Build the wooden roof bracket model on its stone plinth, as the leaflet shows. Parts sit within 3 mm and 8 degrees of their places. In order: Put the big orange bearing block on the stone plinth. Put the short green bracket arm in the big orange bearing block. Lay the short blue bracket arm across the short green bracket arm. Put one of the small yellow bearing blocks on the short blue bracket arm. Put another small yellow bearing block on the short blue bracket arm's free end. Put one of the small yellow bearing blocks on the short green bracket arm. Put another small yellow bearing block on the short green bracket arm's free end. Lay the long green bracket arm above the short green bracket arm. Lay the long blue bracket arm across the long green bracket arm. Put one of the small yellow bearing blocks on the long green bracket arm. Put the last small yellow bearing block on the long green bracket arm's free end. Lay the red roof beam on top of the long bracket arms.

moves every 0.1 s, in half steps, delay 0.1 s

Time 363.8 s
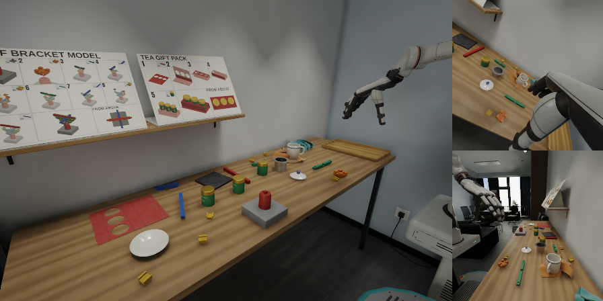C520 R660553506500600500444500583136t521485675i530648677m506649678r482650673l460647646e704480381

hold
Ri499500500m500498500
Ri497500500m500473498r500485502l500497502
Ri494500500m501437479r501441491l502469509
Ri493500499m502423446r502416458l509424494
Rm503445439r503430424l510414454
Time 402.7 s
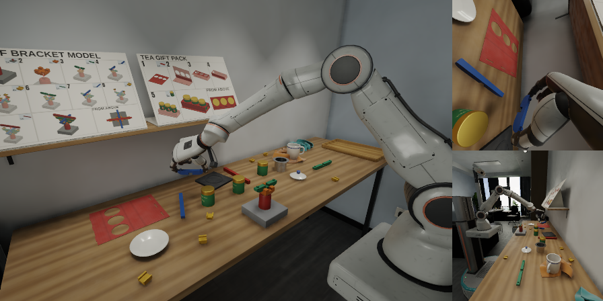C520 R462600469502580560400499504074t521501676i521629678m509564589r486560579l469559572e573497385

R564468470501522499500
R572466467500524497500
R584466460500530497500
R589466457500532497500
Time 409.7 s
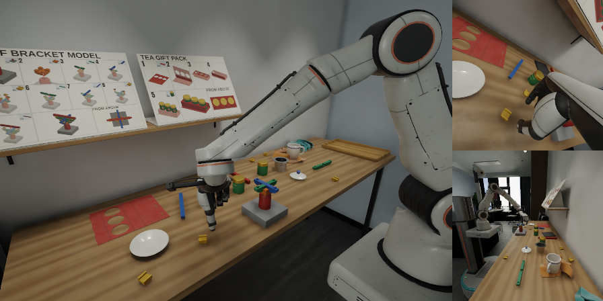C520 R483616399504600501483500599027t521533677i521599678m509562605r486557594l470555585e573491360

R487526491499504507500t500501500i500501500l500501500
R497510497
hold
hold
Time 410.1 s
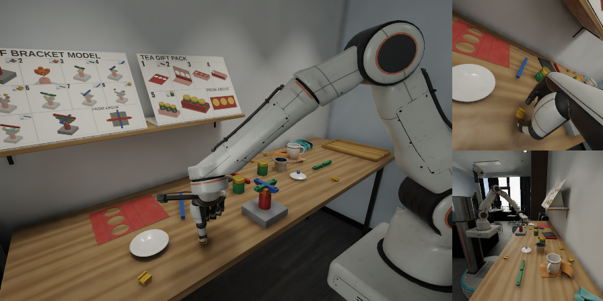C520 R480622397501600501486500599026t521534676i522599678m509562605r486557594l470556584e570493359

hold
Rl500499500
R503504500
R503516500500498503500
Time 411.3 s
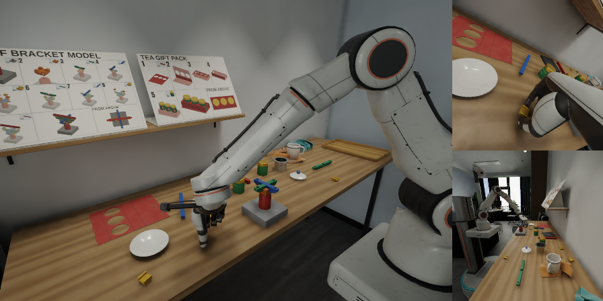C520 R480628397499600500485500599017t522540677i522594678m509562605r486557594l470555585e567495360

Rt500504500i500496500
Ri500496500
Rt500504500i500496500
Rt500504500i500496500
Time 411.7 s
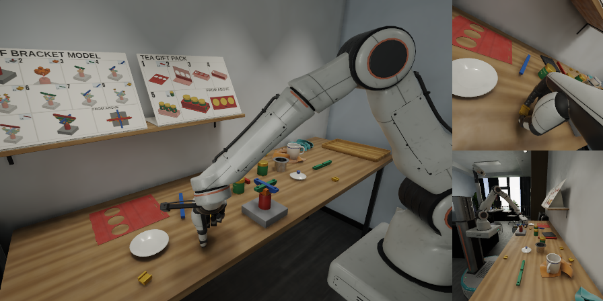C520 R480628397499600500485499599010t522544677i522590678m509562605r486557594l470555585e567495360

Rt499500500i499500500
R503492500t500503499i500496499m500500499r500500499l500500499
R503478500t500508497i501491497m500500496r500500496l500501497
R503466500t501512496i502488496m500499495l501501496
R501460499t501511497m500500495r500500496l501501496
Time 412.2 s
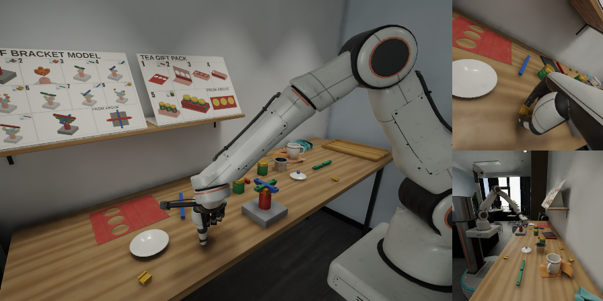C520 R480625397499600500485499599009t521545676i522588678m509562603r486557591l470556582e570493360

R501470499t501512497m500500495r500500496l501501496
R503484500m500500496r500500496
Rm500500496r500501496l500501497
Rm500500496r500501496l500501497
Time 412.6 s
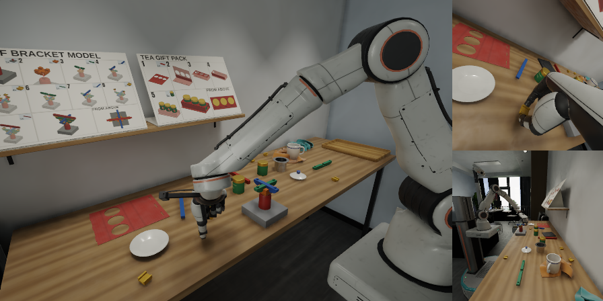C520 R480620397499600500485499599008t521546676i522588677m509562597r486557586l470557578e572492359

hold
R511488505500504500500t501511497m500500496r499501496l500501497
R529468513500512500500
R547448520500522500500m500501497r499501497l500501497
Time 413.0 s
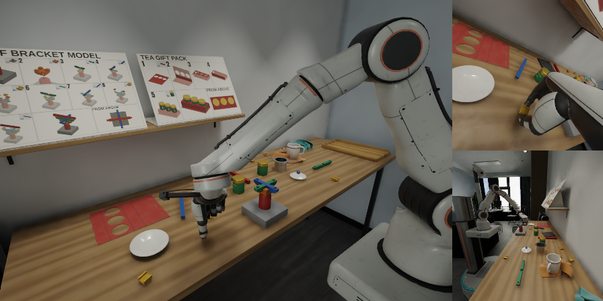C520 R481619398499600500488499599008t522546676i522588677m510562592r486558582l469559574e574491360

R563436526500528500500
R570430530500532500500m500502498r500502499
R575428534500536497500
R575430534500536497500
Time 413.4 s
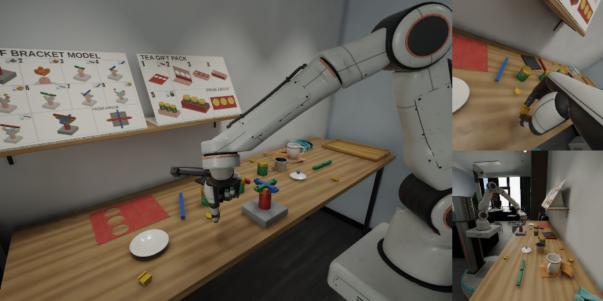C520 R495605404498600501510500600009t522546676i522588677m510564589r486560580l469559572e587485360

R578434534500536497500
R579440536500538497500
R579448536500538497500
R579456536500538494500
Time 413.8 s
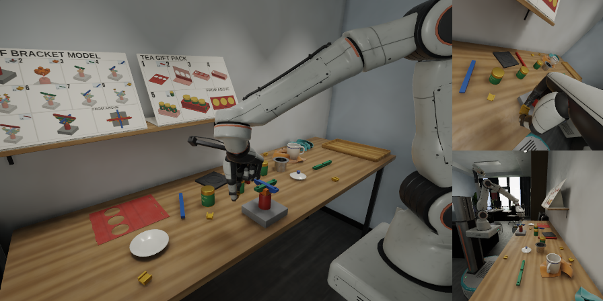C520 R511591411498600501536500593009t522546676i522588677m510565589r486560580l469559572e598481361

R579464536500538494500
R576474536500536497500
R579482536500536497500
R579498536501536496500
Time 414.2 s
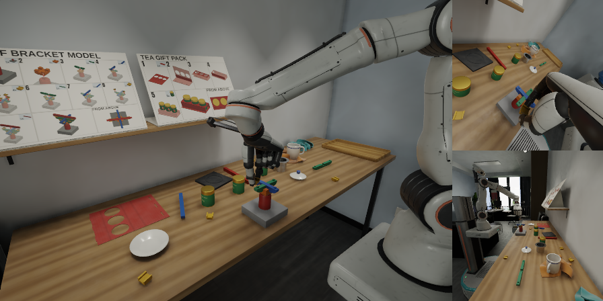C520 R528584419499600500560501580009t522546676i522588677m510565589r486560580l469559572e605480361

R578516534501536496500
R562530528500530497500
R539538517500518497500
R519530509501508499500
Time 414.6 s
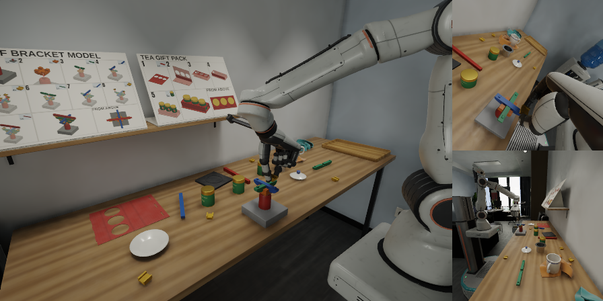C520 R542588426500600500578500563009t522546676i522588677m510565589r486560580l469559572e605480363

R509514503501504499500
hold
hold
R501502499500500497500
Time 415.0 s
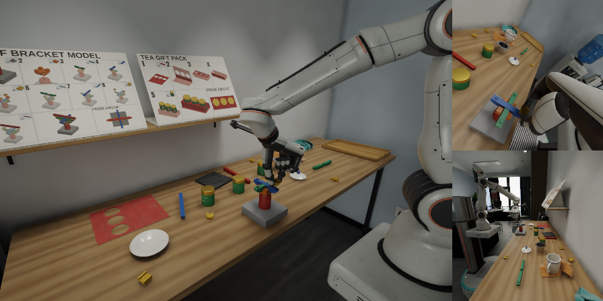C520 R544591426501600500579500561009t522546676i522588677m510565589r486560580l469559572e604480363

R501506499501502496500
R500508500
R501506501
R503506500
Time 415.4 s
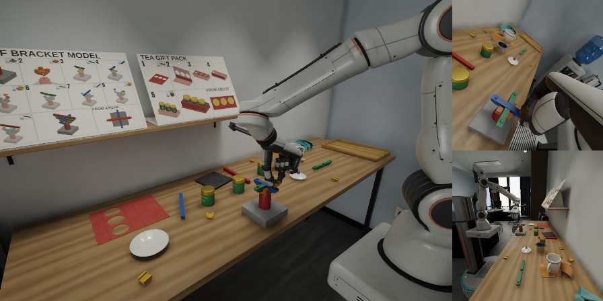C520 R543592426503600501580497561009t522546676i522588677m510565589r486560580l469559572e602480364

R504508498
hold
hold
hold
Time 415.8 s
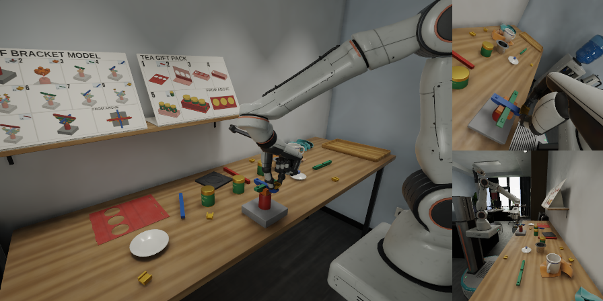C520 R544594426503600501580497561009t522546676i522588677m510565589r486560580l469559572e601481364

R501500501497498500500
R500502503493498499500
hold
hold
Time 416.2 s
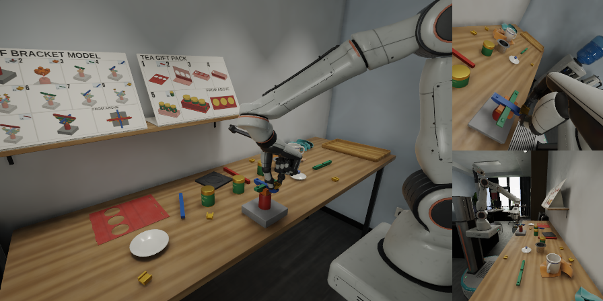C520 R543594426503600498579499561009t522546676i522588677m510565589r486560580l469559572e601481365

R501500499
hold
hold
hold
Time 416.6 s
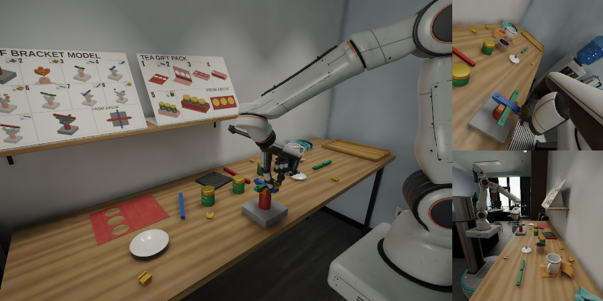C520 R543594426503600498579499561009t522546676i522588677m510565589r486560580l469559572e601481365

R503498500t501506499i500495499
R503496500t500501500i500499500
Rt500499500i500501500
Rt500498500i500501500
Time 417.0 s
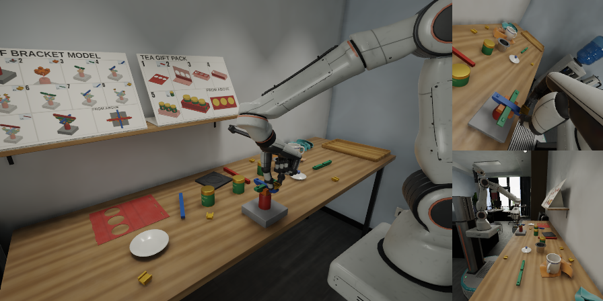C520 R543594426503600498579499561011t521544676i522589678m510565589r486560580l469559572e601481365

Rt500498500i500502500
Rt500497500i500503500
Rt500494500i500506500m500497504r500500504l501498505
Rt500494500m500499505r500498505l500498505
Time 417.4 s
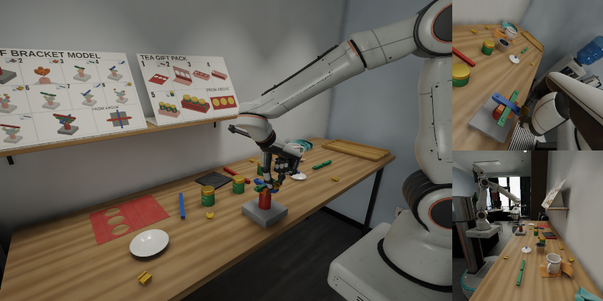C520 R543594426503600498579499561016t521541676i522593678m510564590r486560581l469559573e601481365

Rm499498512r500496506l501498508
R503496500t500498500i499502500m499498510r500498507l501499506
R503480500m499499508r500499506l500500504
R499462499t500497500i499503500r500501505l500500502
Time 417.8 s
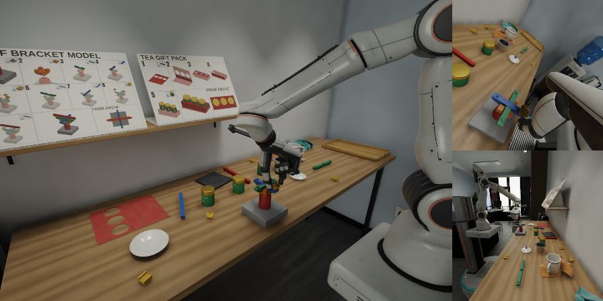C520 R543592426503600498579499561021t521537676i521597678m509561602r486557590l469556581e602481364

R478450485500488500500t500497500i500502500m500501503r500500503l500500502
R457444470500474500500m500501503r500500503
R444450461500468500500
R438458458500466503500l501499501
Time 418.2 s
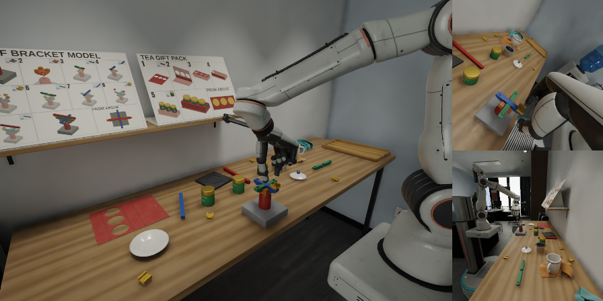C520 R535581421503600498568499573026t521534676i522600678m509562605r486557593l469556583e605480361

R438476458500464503500l501499501
R436490457499462501500
R438498458499464501500
R438498458500464503500
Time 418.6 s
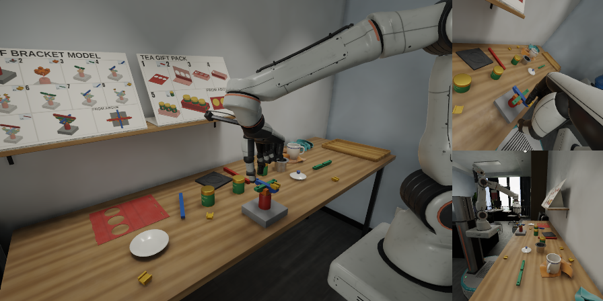C520 R522578412504600499549499587026t521534676i522600678m509562605r486557594l470556584e604480360

R439498460500464503500
R438500458500464503500
R436500457497462503500
R438500458497464503500
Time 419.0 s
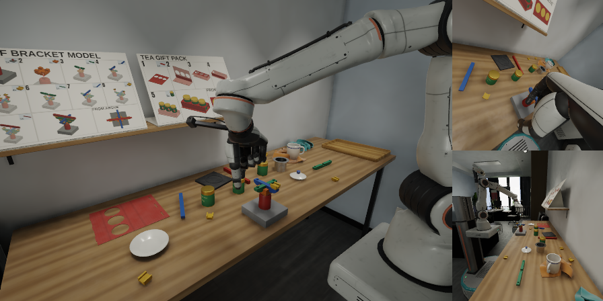C520 R508578403504600501523498597026t521534676i522600678m509562605r486557594l470556584e601480358

R438500458499464504500
R439500460499464504500
R436502457499462504500
R438506458499464504500
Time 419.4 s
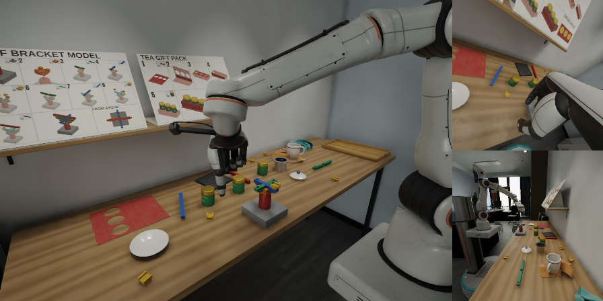C520 R492578392503600501492499600026t521534676i522600678m509562605r486557594l470556584e597481357

R439514460499464504500
R438522458497462503500
R438532458497464503500
R438538461499464504500
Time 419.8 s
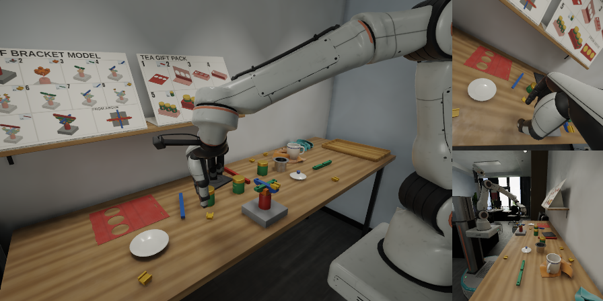C520 R478583383503600501465500594026t521534676i522600678m509562605r486557594l470556584e591483356

R436550457499464504500
R436556457499464504500
R438562458499464504500
R439566460496464504500
